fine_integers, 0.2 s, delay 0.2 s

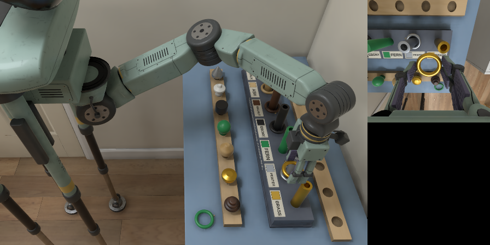R 765 -212 188, -1 0 -100, 0 -100 0, 55. Base. Camera 475 -631 901, 1 62 -78, 100 -1 0
76532,-21160,18793,31414,27,-184,5452,0,0,0

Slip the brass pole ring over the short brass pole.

79982,-24500,18163,31409,15,-3,4544,11,2,0
